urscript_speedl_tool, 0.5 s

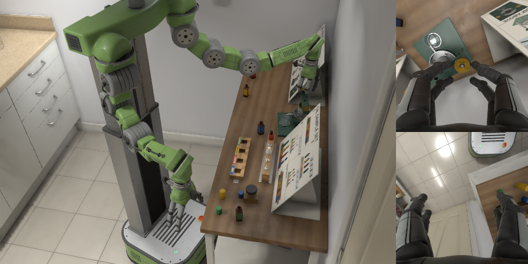R -114 1179 916, 0 100 0, 55 0 83, 126, tips 18 -74 147, 18 74 147, -18 74 147, -18 -74 147. L 464 1175 1618, 0 100 0, 65 0 76, 35, tips 18 25 147, 18 -25 147, -18 -25 146, -18 24 146. Base. Camera 1350, -4 66 75, 100 6 0

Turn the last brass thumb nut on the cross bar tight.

speedl(in_tool([0.000, 0.000, 0.000, 0.00, 0.00, 0.00]), a=5) # right
rq_move(0) # right
set_thumb([0.000, 0.000, 0.000]) # right
set_index([0.000, 0.000, 0.000]) # right
set_middle([0.000, 0.000, 0.000]) # right
set_ring([0.000, 0.000, 0.000]) # right
speedl(in_tool([0.017, 0.032, 0.001, 0.00, 0.01, -2.07]), a=5) # left
rq_move(185) # left
set_thumb([0.000, 0.000, 0.000]) # left
set_index([0.000, 0.000, 0.000]) # left
set_middle([0.000, 0.000, 0.000]) # left
set_ring([0.000, 0.000, 0.000]) # left
set_base([0.000, 0.000, 0.000])
